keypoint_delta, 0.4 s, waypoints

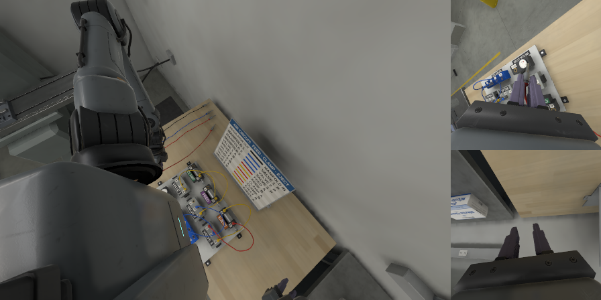R 233 749 -260, 63 73 26, -53 16 83, 31. L -324 780 194, -13 86 -49, 6 50 86, 12. Base. Head 68 69. Camera 964, 0 93 36, 100 0 0

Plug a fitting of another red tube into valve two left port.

R500500500 L526482421617484503611503523 B500500500 E500500
